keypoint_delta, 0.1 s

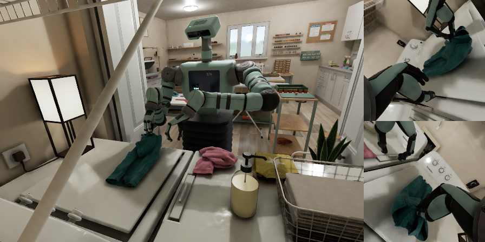R -176 354 801, -3 100 -9, -31 -9 -95, 0, tips 11 29 104, 17 37 104, 4 37 104. L -51 343 703, -11 98 -18, 91 17 37, 26, tips 13 -20 105, 18 -59 105, 3 -59 105. Base. Camera 470, -2 35 94, 100 6 0

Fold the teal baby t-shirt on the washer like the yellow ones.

R495481483502500510499500501t504523490i498486492m500494496 L500500500t500500500i500500500m500500500 B500500500
